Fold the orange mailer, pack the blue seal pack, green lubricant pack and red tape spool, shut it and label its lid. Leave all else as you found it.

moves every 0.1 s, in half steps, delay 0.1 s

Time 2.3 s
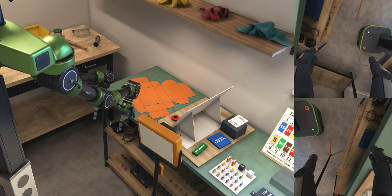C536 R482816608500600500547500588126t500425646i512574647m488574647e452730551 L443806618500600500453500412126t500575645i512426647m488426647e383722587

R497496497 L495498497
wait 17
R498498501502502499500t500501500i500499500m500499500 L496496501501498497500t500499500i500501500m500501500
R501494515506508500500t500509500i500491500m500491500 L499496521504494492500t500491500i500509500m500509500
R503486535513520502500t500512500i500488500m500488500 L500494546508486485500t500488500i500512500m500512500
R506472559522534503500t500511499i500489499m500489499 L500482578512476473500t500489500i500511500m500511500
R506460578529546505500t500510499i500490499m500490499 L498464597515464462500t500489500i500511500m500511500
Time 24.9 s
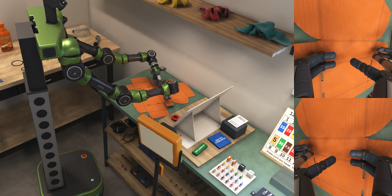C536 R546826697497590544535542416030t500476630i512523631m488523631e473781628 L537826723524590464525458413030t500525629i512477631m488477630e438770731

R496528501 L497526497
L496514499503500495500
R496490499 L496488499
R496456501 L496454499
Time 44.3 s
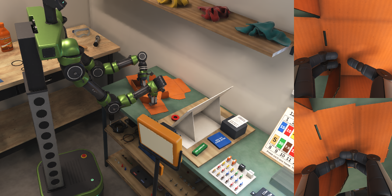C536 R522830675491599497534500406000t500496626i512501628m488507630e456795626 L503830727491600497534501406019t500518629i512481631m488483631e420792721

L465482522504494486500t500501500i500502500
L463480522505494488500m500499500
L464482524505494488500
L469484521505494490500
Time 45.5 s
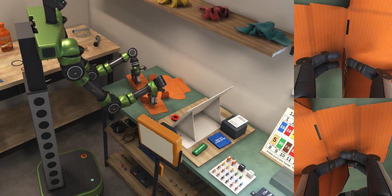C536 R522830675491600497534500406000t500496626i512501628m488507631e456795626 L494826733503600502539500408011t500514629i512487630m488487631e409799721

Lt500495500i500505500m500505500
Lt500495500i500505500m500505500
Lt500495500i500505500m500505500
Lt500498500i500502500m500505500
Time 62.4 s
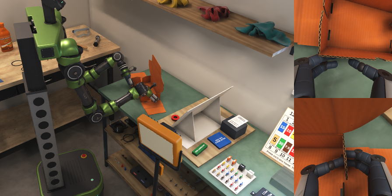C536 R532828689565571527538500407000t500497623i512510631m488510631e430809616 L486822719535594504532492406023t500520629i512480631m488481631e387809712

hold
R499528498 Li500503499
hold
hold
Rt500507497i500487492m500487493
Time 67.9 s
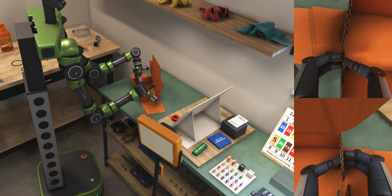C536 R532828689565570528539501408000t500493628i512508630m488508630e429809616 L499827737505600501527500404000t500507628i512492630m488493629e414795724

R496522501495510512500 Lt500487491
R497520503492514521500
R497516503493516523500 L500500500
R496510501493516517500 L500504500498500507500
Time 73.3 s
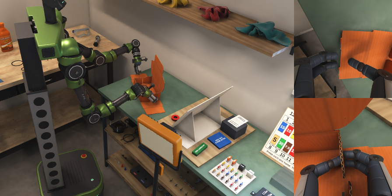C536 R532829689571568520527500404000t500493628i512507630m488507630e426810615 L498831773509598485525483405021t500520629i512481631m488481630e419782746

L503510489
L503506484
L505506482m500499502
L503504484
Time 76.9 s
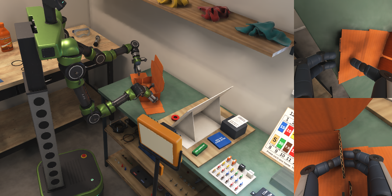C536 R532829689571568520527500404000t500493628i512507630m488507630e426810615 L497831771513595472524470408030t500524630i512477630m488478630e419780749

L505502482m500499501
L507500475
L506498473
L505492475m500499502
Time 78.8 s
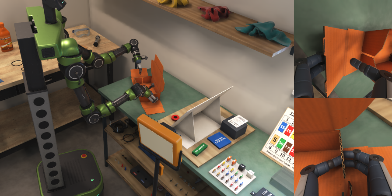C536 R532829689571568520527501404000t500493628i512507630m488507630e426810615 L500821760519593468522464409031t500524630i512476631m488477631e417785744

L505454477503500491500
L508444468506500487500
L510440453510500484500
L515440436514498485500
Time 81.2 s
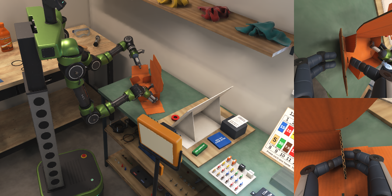C536 R532829689573566520527500404000t500493627i512507629m488507629e425810615 L501807757542580458506452413029t500524630i512477631m488477631e411790743

hold
L491466499511496507500t500496500i500504500m500504500
L483434493519492513500t500496498i500503499m500502499
L475422468526490517500t500497500i500503500m500503500
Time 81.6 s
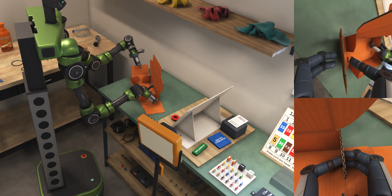C536 R532829689573566520527500404000t500493627i512507629m488507629e425810615 L500803757541583462509455411024t500521630i512480631m488479630e411790743

L471438438529488518500t500496498i500503499m500502499
L472474414529490518500t500491495i500507497m500507497
L475508405529490518500t500499500i500501500m500501500
L481544409529492518500t500495498i500504499m500504499
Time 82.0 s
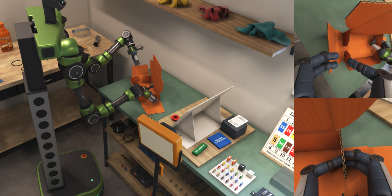C536 R532829689573566520527500404000t500493627i512507629m488507629e425810615 L495796746534592479518472406014t500515626i512484629m488484629e411794735

L485568423531492517500t500503503i500499502m500499502
L490586442531492517500
L493594460528492516500
L496586476523492513500t500502501
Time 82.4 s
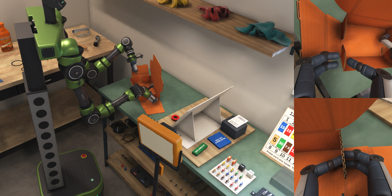C536 R532829689573566520527500404000t500493627i512507629m488507629e425810615 L493809736525597496525490404017t500517629i512484631m488483630e407799724

L498570488518494511500
L501544496513496506500
hold
hold
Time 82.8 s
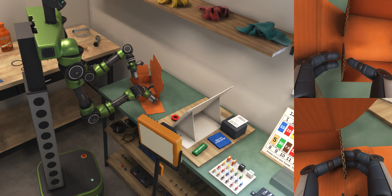C536 R532829689573566520527500404000t500493627i512507629m488507629e425810615 L493818735520598505527500404018t500518629i512484631m488483630e405801721

Lt500496500i500504500m500504500
Lt500495500i500505500m500505500
Lt500495500i500505500m500505500
Lt500495500i500505500m500505500
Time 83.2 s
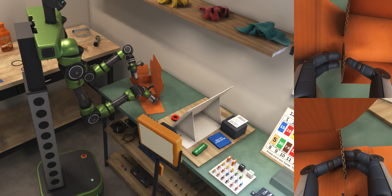C536 R532829689573566520527500404000t500493627i512507629m488507629e425810615 L493818735520598506528500404009t500514629i512488631m488487631e405801721

Lt500495500i500505500m500505500
Lt500495500i500505500m500505500
Lt500495500i500505500m500505500
Lt500499499i500501499m500500499
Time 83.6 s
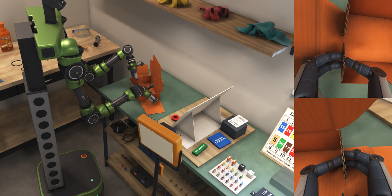C536 R532829689573566520527500404000t500493627i512507629m488507629e425810615 L493818735520598506528500404000t500509630i512492632m488492631e405801721

Lt500494495i500505496m500504497
Lt500489490i500509493m500508494
Lt500485488i500512492m500511493
Lt500486490m500510494
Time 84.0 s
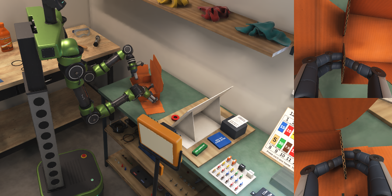C536 R532829689573566520527500404000t500493627i512507629m488507629e425810615 L493818735520598506528500404000t500508628i512493630m488493629e405801721

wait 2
R496520501497498509500 L499506503499500503500
R496518501495498523500 L501512504
R496516501492498532500 L504518505497500509500
R496514501491498537500 L510520505496502514500
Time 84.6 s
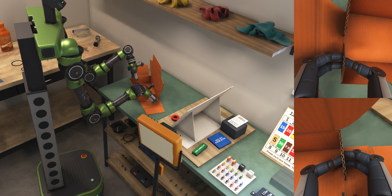C536 R531829689567572519527500404000t500493627i512507629m488508629e428809617 L493820735518598506528500404000t500507628i512493630m488493630e405801721

R497514499492500528500 L515520506494502521500
R497514499 L518520505493500523500
L520518504492500528500
L520520504490500528500
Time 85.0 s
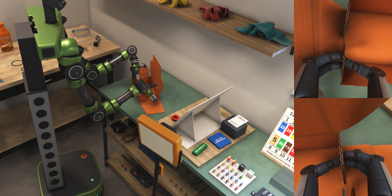C536 R531830689558580516527500404000t500493627i512508629m488508630e433808619 L496823736506600502528500404000t500507628i512493630m488492629e412797723

L520522504492500526500
L516522503492500521500
L511516501t500488492m500511495
hold
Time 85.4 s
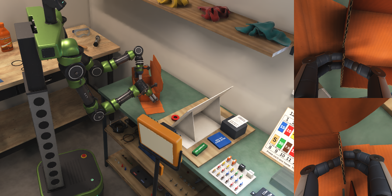C536 R531830689558580516527500404000t500493627i512508629m488508630e433808619 L498825737492600498527500404000t500507627i512492630m488492629e420791726

Rt500512492i500489495m500487492 L502508499
hold
hold
hold
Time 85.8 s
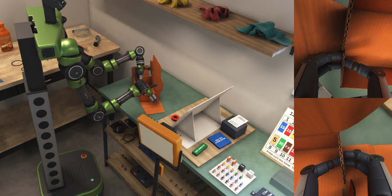C536 R531830689558580516527500404000t500493627i512508629m488508630e433808619 L499825737491600498527500404000t500507627i512492630m488492629e420790726

hold
hold
hold
R499514496501496497500 Li500513492
R498514494502492493500
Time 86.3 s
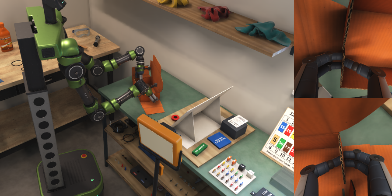C536 R531830689559579517528500404000t500493627i512508629m488508630e432808619 L499825737492600498527500404000t500507627i512493630m488492629e420790726

R499516492504488486500
R499518492506488481500
R500520494508492479500
R498522494508496479500
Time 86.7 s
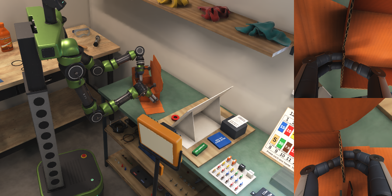C536 R531829689565572522533499406000t500493627i512507630m488507629e429809616 L499825737492600498527500404000t500507627i512493630m488492629e420790726

R498522494506498485500t500513491m500489494
hold
R499524496504500492500
Lt500489493i500513491
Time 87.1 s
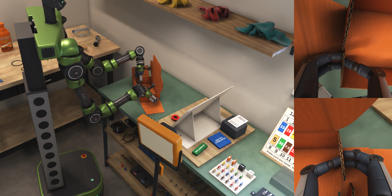C536 R532829688567570524533500406000t500493627i512507630m488508629e428809616 L499825737492600498527500404000t500507627i512493630m488492629e420790726

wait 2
R497522499501498502500
R497520499497498511500
R497518497496496514500
R497518497497496511500
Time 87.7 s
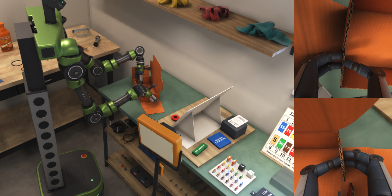C536 R532829688564573523534500406000t500493627i512507630m488508629e430809617 L499825737492600498527500404000t500507627i512493630m488492629e420790726

R497518497499496504500
R497518497500498500500 Li500514490m500510496
R497520497505498490500
R497522497508500480500
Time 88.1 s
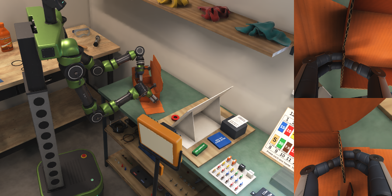C536 R532829688563574524535500407000t500493627i512507630m488508629e430809616 L499825737492600498527500404000t500507627i512493630m488492629e420790726

hold
R497522497505500490500
hold
hold
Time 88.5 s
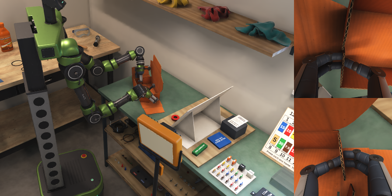C536 R532829688567570525535500407000t500493627i512507630m488508629e428809615 L499825737492600498527500404000t500507627i512493630m488492629e420790726

hold
Lt500492495i500511492m500508497
Lt500497498i500504497m500503499
Lt500501500i500499500m500499500
Lt500502500i500498500m500498500
Lt500503500i500497500m500497500
Lt500504500i500496500m500496500
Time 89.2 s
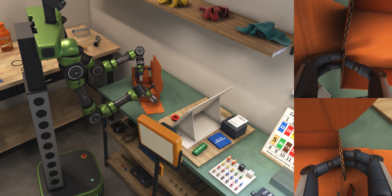C536 R532829688567570525535500407000t500493627i512507630m488508629e428809615 L499826737492600497527500404002t500510628i512490630m488490629e420791726

hold
Lm500499500
L499496498t500504500i500495500m500497500
L502478499502502493500t500510501i500489500m500490501
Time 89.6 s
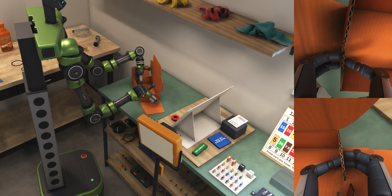C536 R532829688566570526536500407000t500493627i512507630m488508629e428809615 L499826737492600497527500404009t500513628i512487630m488487629e420791726

L502454499503504484500t500510501
L504428501503504476500t500507501m500493501
L504410501500502468500
L508398510490502461500t500502501
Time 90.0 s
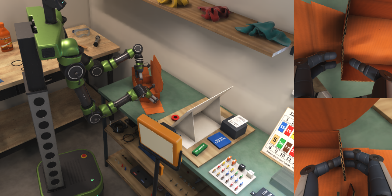C536 R532829688566570526536501407000t500493627i512507630m488508629e428809615 L500816737503600499525498403028t500523629i512477630m488478630e418792726

L506396525479504456500
L506400559467506456500
L504412591461510456500
L504442615454514460500
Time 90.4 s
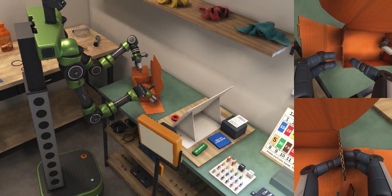C536 R532829688566570526536501407000t500493627i512507630m488508629e428809615 L501800744527595484520478404030t500524629i512477630m488478630e416791733

L500478622452516463500
L495518615453512467500
L492546604459508471500
L491564583470504472500
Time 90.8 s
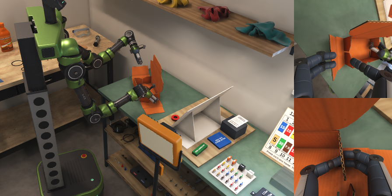C536 R532829688566570526536501407000t500493627i512507630m488508629e428809615 L501799762542580458506452413030t500524630i512477630m488478630e413786747

L491570562479502475500
L495554535490500482500
hold
hold
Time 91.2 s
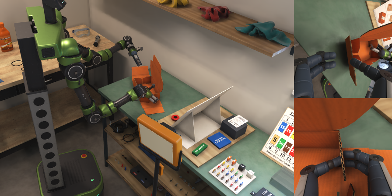C536 R532829688566570526536500407000t500493627i512507630m488508629e428809615 L500808770550571451499443418030t500524630i512477630m488478630e411784752

hold
L499500498
hold
L499510498
L499530496496502501500
L502540487494504502500
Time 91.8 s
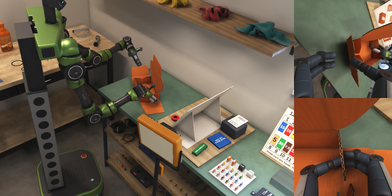C536 R532829688566570526536500407000t500493627i512507630m488508629e428809615 L500809771551571451499444417030t500524630i512477630m488478630e411784752

L508534468492508501500
L515518449489508499500
L520504431487508498500
L522500419487508500500
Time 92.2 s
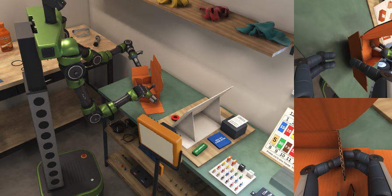C536 R532829688566570526536500407000t500493627i512507630m488508629e428809615 L502814766549568446496439421030t500524629i512477630m488478630e412785750

L522496413490510501500
L522496413494510500500
L523498415500506500500
L522502419504500501500
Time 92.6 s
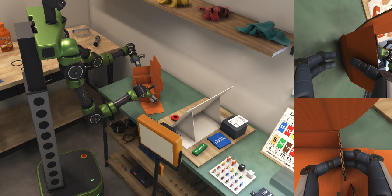C536 R532829688566570526536500407000t500493627i512507630m488508629e428809615 L505814752546565440492435424030t500524629i512477630m488478630e414787744

L521504428508498499500
L516506446508496498500
L510506467506498498500
hold
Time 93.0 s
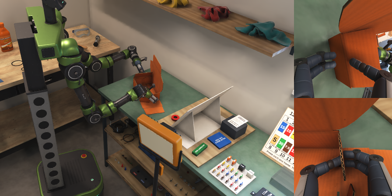C536 R532829688567570526536500407000t500493627i512507630m488508629e428809615 L508814742546567443493438422026t500520627i512477630m488478630e412791738

Lt500505503
L504504492t500506504
Lt500507504
Lt500508504
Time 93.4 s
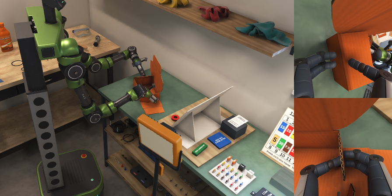C536 R532829688567570526536500407000t500493627i512507630m488508629e428809615 L509814741547568443493439421027t500521628i512477630m488478630e413791738

Lt500507504
hold
hold
hold
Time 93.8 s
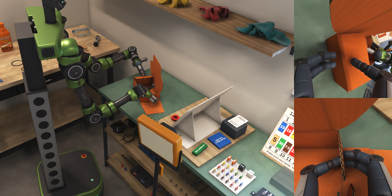C536 R532829688567570526536500407000t500493627i512507630m488508629e428809615 L509815740546568443493438421032t500526631i512477630m488478630e413791738

Lt500502501
L503504495502498499500t500501501
L508508487512496498500
L514514479525490498500t500500501
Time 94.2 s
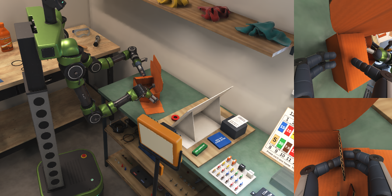C536 R532829688567570526536500407000t500493627i512507630m488508629e428809615 L509815740547568443493439421032t500527631i512477630m488478630e412792737

L518518477545480502500t500499500
L515522482563470505500
L511522490573464510500
L509526495574462514500t500498499
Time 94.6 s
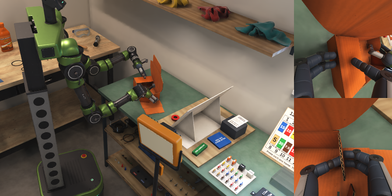C536 R532829688567570526535500407000t500493627i512507630m488508629e428809615 L512818738551580467503460408032t500526631i512477630m488477630e409797729

L510534497565464519500
L508544499552470519500t500498499m500500501
L506554500533480517500t500498499
L503556501518490511500t500496498i500502499m500502499
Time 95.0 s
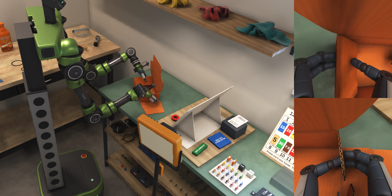C536 R532829688566570525535500406000t500493627i512507630m488508629e428809615 L513823738545589505523494403031t500525630i512477630m488477631e407800721

L501548502507496508500t500489495i500508497m500508496
L499536504t500484491i500513494m500514493
L497522505501500502500t500485492i500514494m500514494
L497514503t500489495i500513495m500514495
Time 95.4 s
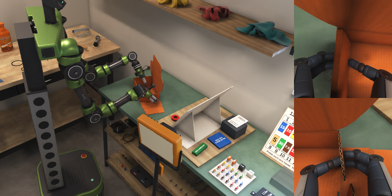C536 R531829688566570525535500406000t500493627i512507630m488508629e428809615 L513830739541591511526500403014t500514624i512482627m488482627e407800721

L496508501t500493499i500512497m500512497
L497504499i500511498m500512498
L497504499t500495499i500511497m500512497
L497504499t500493498i500512496m500512496
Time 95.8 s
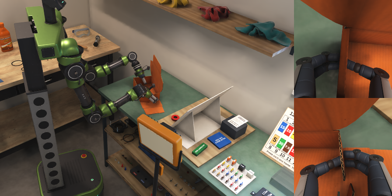C536 R531829688566570525535500406000t500493627i512507630m488508629e428809615 L512830741541590511526500403005t500509624i512487627m488487627e407800721

Lt500492497m500512495
Lt500491497i500512495m500513495
Lt500491496m500513494
Li500512494
Lm500513493
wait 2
Rt500510494i500491495m500490496 L501506497501500489500t500495498i500509495m500510495
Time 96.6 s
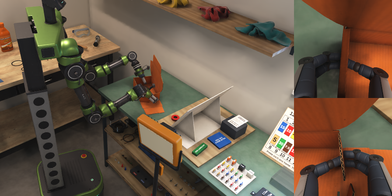C536 R531829688566570525535500406000t500493627i512507630m488508629e428809615 L512829741541590511526500403004t500509626i512488629m488488629e407800721

Rt500509496i500492496m500492497 L501506497505500477500t500497500i500507496m500508496
R499518498t500507496i500493496m500493497 L504506499510500467500t500499501i500506497m500506497
R499512498t500506497i500494497m500493498 L504506499514498464500t500500501
R499508498i500495497m500494498 L506506500514498464500t500501501i500505497m500505498
